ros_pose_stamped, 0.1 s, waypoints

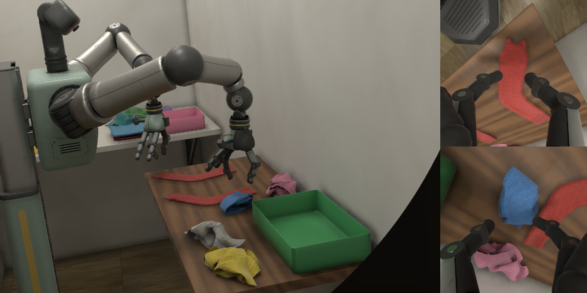R 515 -241 104, -8 0 -100, -59 81 5, 54, tips 0 -36 145, 23 102 129, 0 35 147, -23 103 129. L 362 194 93, 0 -1 -100, 72 70 -1, 30, tips 0 25 145, 23 -103 129, 0 -23 147, -23 -100 131. Base. Camera -3 -1859 686, 27 92 -27, 95 -30 -9
right_pose: {position: {x: 0.5149, y: -0.2412, z: 0.1035}, orientation: {x: 0.310, y: -0.950, z: -0.014, w: 0.040}}
right_gripper: {position: 0.0536}
right_thumb: {thumb_x: 0.0000, thumb_y: -0.0364, thumb_z: 0.1452}
right_index: {index_x: 0.0230, index_y: 0.1021, index_z: 0.1293}
right_middle: {middle_x: 0.0000, middle_y: 0.0349, middle_z: 0.1468}
right_ring: {ring_x: -0.0230, ring_y: 0.1027, ring_z: 0.1290}
left_pose: {position: {x: 0.3623, y: 0.1938, z: 0.0926}, orientation: {x: 0.390, y: 0.921, z: -0.003, w: 0.000}}
left_gripper: {position: 0.0305}
left_thumb: {thumb_x: 0.0000, thumb_y: 0.0249, thumb_z: 0.1449}
left_index: {index_x: 0.0230, index_y: -0.1030, index_z: 0.1287}
left_middle: {middle_x: 0.0000, middle_y: -0.0233, middle_z: 0.1468}
left_ring: {ring_x: -0.0230, ring_y: -0.1003, ring_z: 0.1313}
base: {forward: 0.0000, left: 0.0000, turn_left: 0.000}

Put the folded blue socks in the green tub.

right_pose: {position: {x: 0.5106, y: -0.2451, z: 0.1037}, orientation: {x: 0.230, y: -0.973, z: -0.010, w: 0.021}}
right_gripper: {position: 0.0585}
right_thumb: {thumb_x: 0.0000, thumb_y: -0.0383, thumb_z: 0.1452}
right_index: {index_x: 0.0230, index_y: 0.1013, index_z: 0.1302}
right_middle: {middle_x: 0.0000, middle_y: 0.0368, middle_z: 0.1468}
right_ring: {ring_x: -0.0230, ring_y: 0.1023, ring_z: 0.1292}
left_pose: {position: {x: 0.3625, y: 0.1940, z: 0.0927}, orientation: {x: 0.384, y: 0.923, z: 0.000, w: 0.000}}
left_gripper: {position: 0.0301}
left_thumb: {thumb_x: 0.0000, thumb_y: 0.0245, thumb_z: 0.1449}
left_index: {index_x: 0.0230, index_y: -0.1022, index_z: 0.1286}
left_middle: {middle_x: 0.0000, middle_y: -0.0246, middle_z: 0.1470}
left_ring: {ring_x: -0.0230, ring_y: -0.1035, ring_z: 0.1290}
base: {forward: 0.0001, left: 0.0001, turn_left: 0.000}
